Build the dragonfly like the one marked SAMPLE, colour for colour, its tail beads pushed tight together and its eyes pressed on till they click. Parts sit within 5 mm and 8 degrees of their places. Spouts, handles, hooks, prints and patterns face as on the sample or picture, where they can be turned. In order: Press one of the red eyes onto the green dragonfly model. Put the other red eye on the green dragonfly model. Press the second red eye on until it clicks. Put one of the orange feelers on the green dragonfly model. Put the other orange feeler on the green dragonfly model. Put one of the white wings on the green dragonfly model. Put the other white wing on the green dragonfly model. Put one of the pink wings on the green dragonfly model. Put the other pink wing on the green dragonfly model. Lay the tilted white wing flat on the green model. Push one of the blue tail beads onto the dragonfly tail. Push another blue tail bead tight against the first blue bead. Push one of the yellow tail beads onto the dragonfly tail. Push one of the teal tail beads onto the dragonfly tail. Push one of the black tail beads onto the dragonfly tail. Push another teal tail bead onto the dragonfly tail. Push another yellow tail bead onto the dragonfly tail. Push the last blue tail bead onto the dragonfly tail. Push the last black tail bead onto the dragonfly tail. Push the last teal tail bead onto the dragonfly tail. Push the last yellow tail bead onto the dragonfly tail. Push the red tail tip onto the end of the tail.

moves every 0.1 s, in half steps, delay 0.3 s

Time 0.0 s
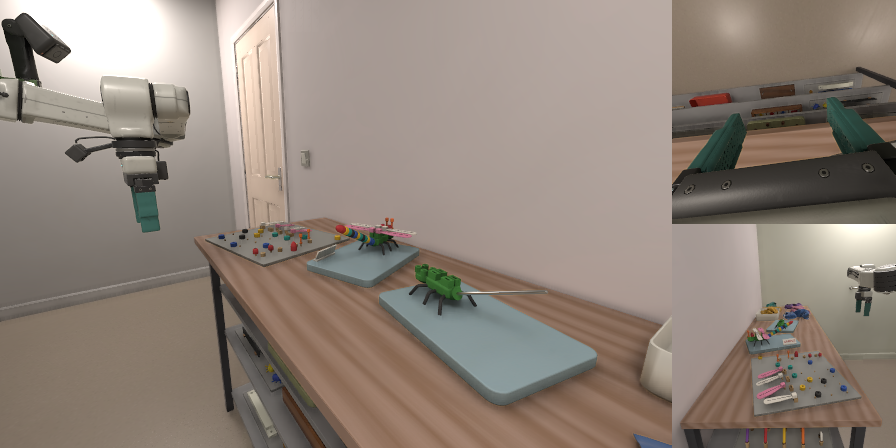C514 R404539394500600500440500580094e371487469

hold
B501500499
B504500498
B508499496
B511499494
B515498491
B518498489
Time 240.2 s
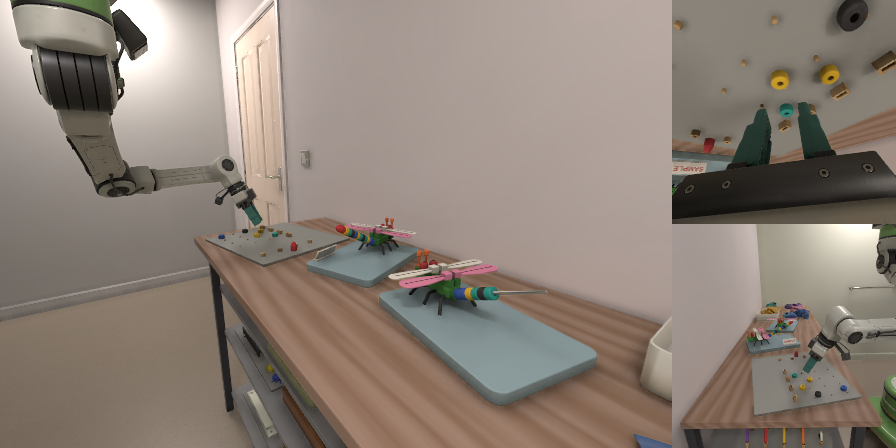C514 R423570530547588506488499599033e335521470

hold
R498498500
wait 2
R498500500
hold
R500502500
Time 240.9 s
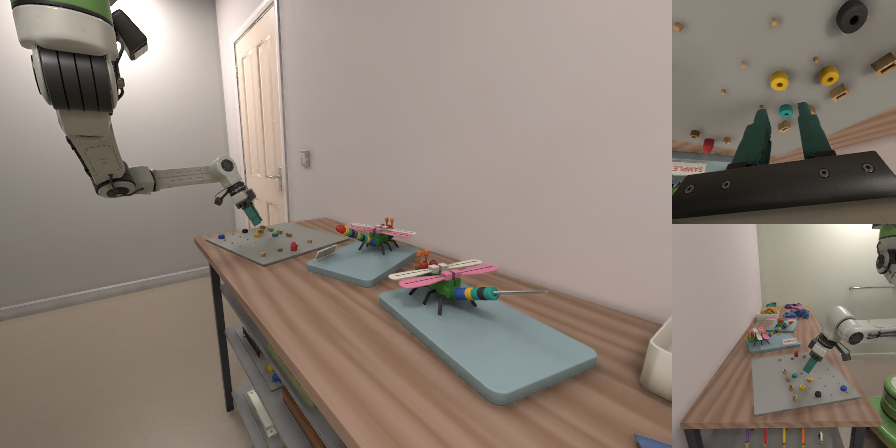C514 R423570530546588506488499599033e335521470

R502514498498500498500
R500530498
R500538500
R500538500
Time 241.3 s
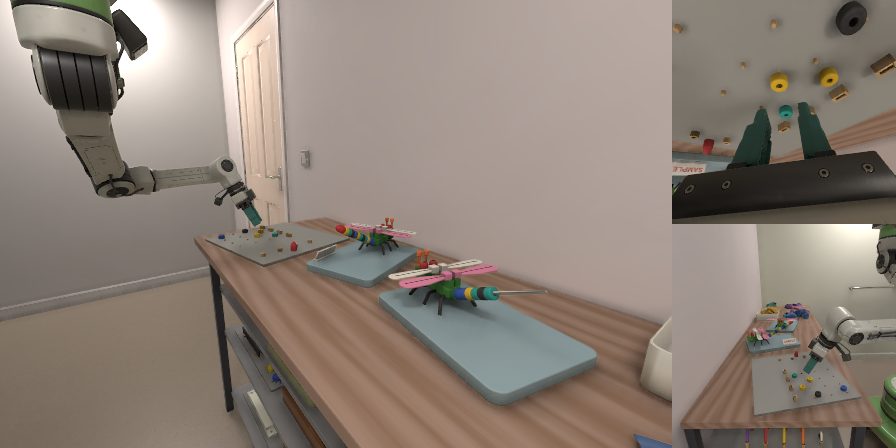C514 R423571530547588506488500599033e336522470

R502532498
R500524498
R500516500e502498500
R500508500e500496502
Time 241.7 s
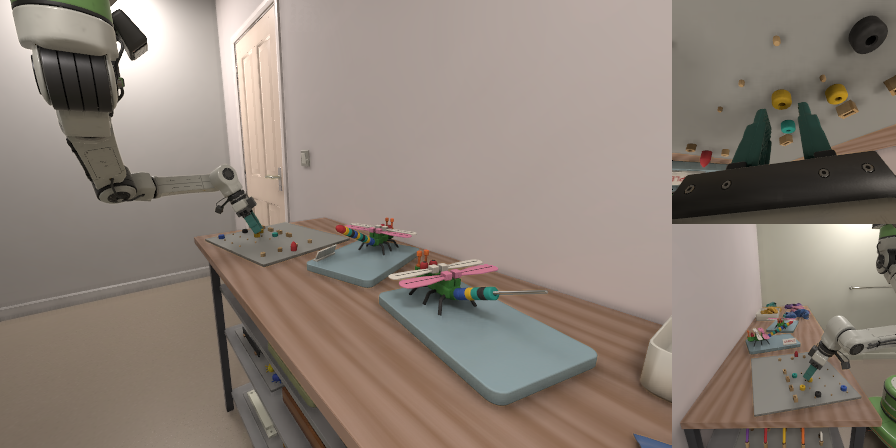C514 R423579530547588505488501599033e337525468

hold
hold
hold
R500498500500500500492
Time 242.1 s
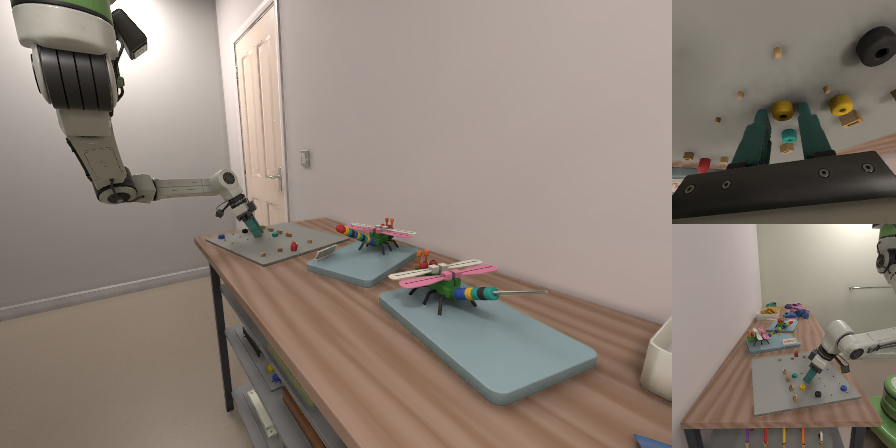C514 R423581530547588505488501599033e338525468

hold
R500500500
hold
R500500500500500500492
hold
R500498500500500500492
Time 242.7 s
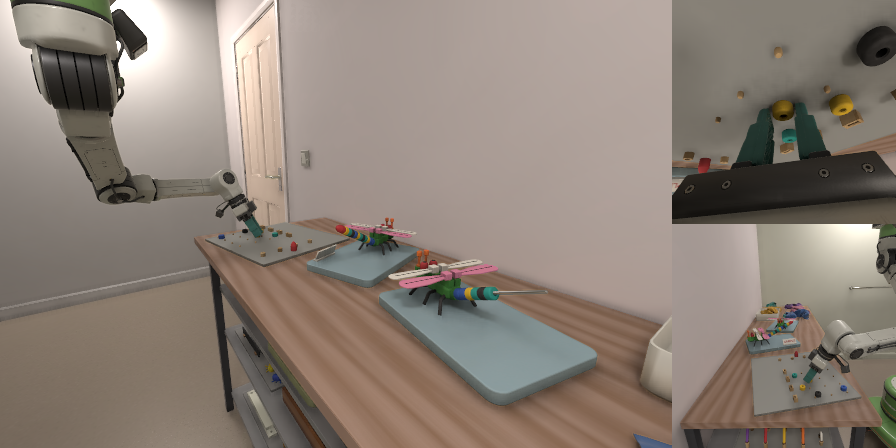C514 R423581530547588505488501599025e338525468

hold
hold
hold
hold
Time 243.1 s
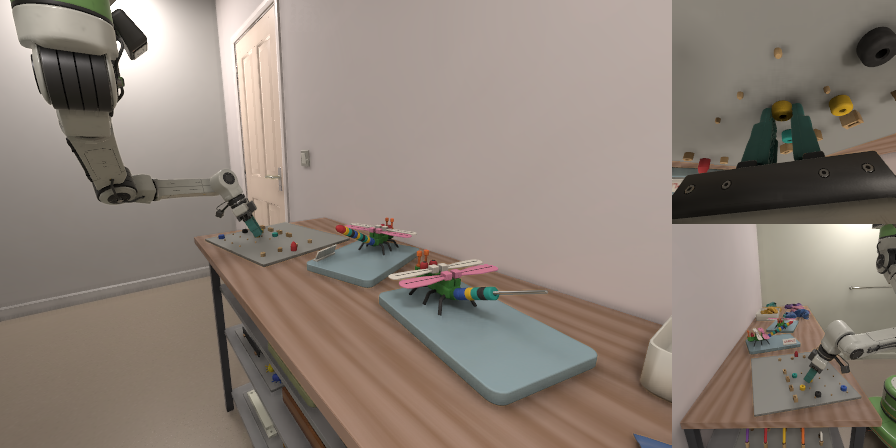C514 R423581530547588505488501599020e338525468

hold
R500480498
R502458498
R512438496500502502500
R522430495499504506500
R525438492498510516500
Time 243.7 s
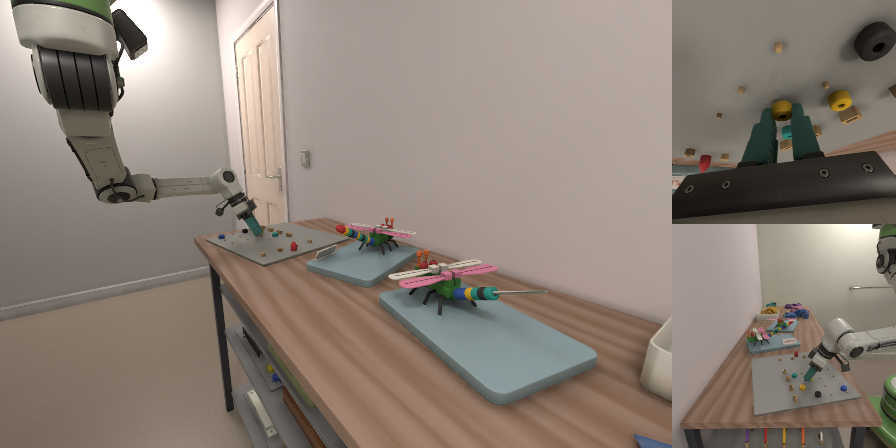C514 R423577530547588505488500599020e337524469

R525448490498516527500
R529450488498520533500e544424567
R535444487498520533500e554418565
R539440487500520532500
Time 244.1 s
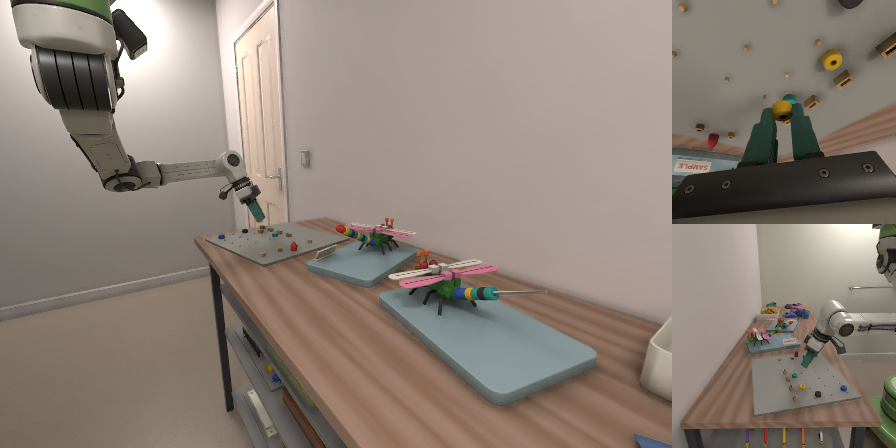C514 R428564528537593502495500600020e340514478

R540438486502520532500
R541438488504520532500
R539440489504518532500
R531450492504516526500
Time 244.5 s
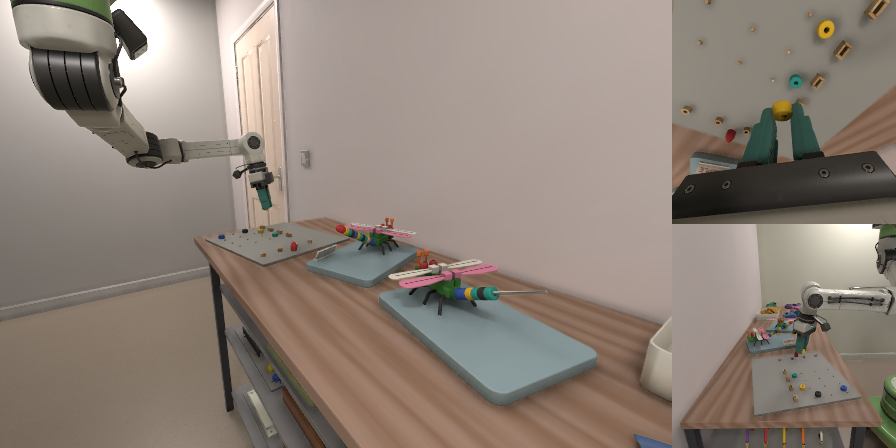C514 R436551525513599499510500600020e354497490

R523462493502512518500
R512480496501506510500
hold
R500500500
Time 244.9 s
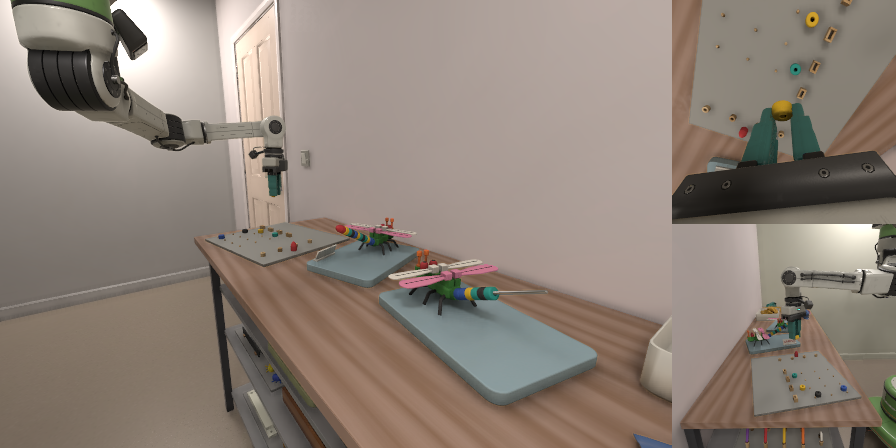C514 R443541523494600501522500598020e368486496

hold
hold
B499495494
B498486483
B496476472
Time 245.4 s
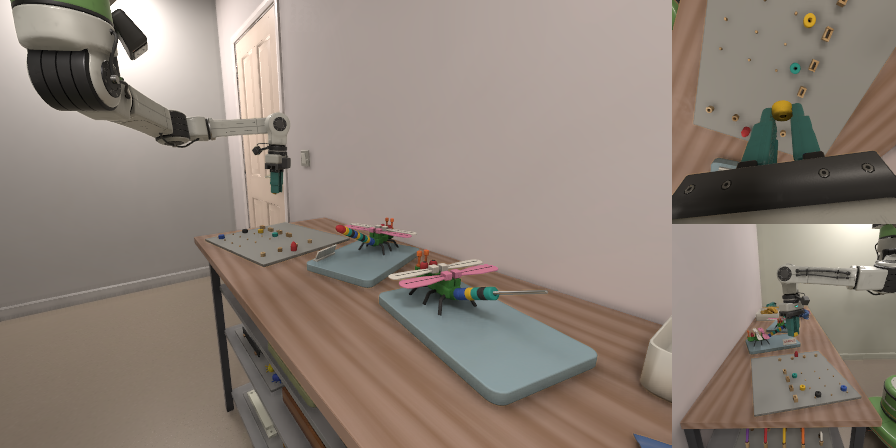C514 R443540523493600501522500597020e370485496

B494467461
B492459451
B491453443
B490448437
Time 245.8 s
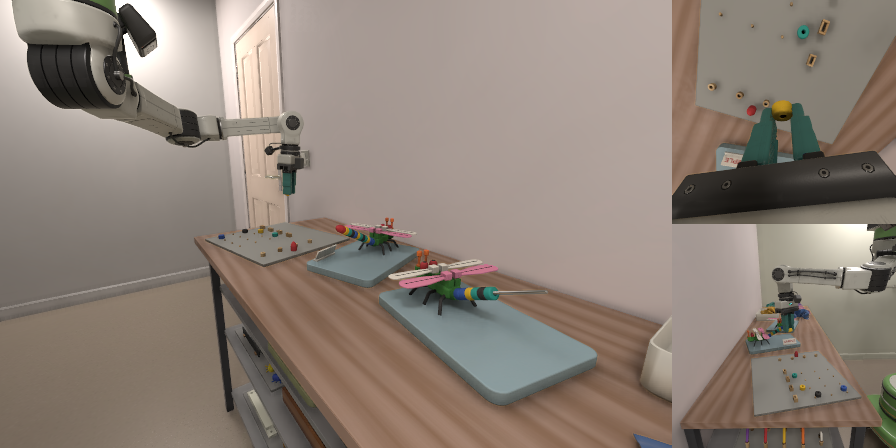C514 R465540505493600502530501595020e389485484

B489445433
B488443431
B488443430
B489445433
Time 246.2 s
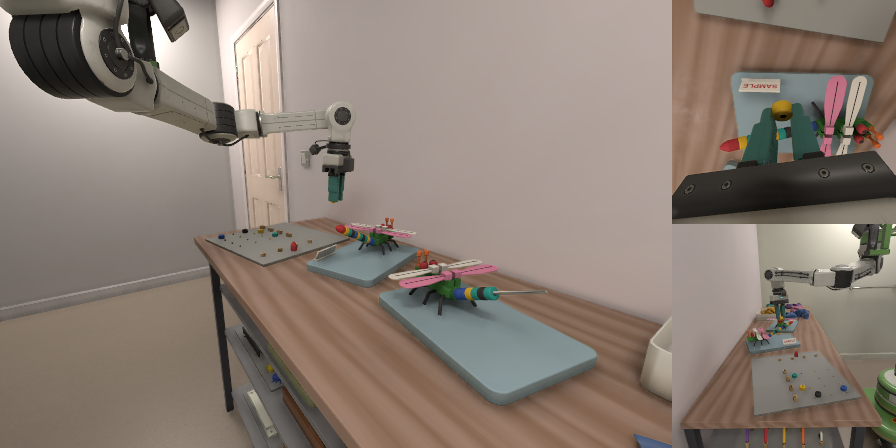C514 R508540457493600503548501588020e429485451

B490449438
B491454444
B492461452
B494469462
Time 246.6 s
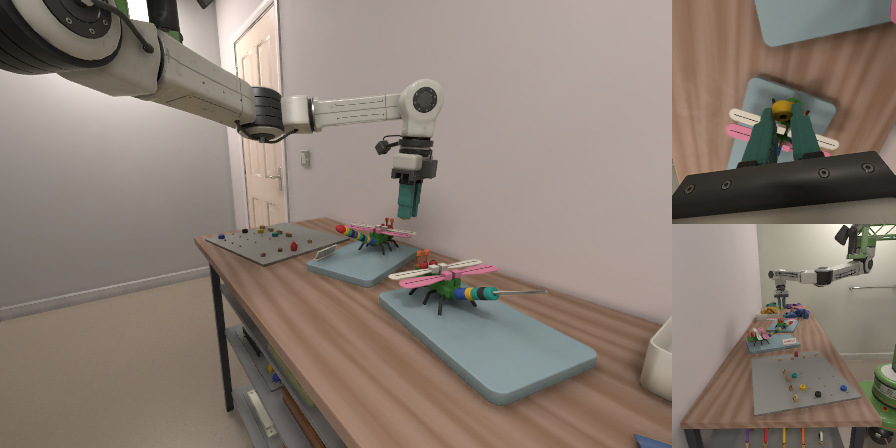C514 R543540397494600505565500576020e465485407

B496478473
B498488485
hold
hold
